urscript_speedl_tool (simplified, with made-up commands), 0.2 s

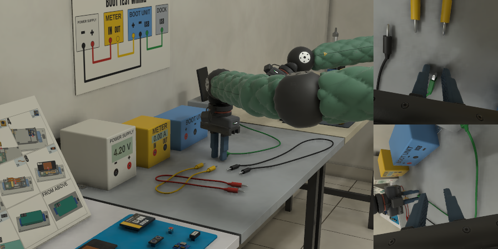R 232 478 1924, -68 65 -35, 35 70 62, 30. L 99 572 1709, -1 100 0, -72 0 70, 22. Base. Camera 1349, 0 27 96, 100 -1 0

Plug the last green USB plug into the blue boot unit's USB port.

right: speedl(in_tool([0.000, 0.000, 0.000, 0.00, 0.00, 0.00]), a=5)
right: rq_move(186)
left: speedl(in_tool([0.000, -0.002, 0.005, 0.00, 0.00, 0.00]), a=5)
left: rq_move(204)
set_base([0.000, 0.000, 0.00])
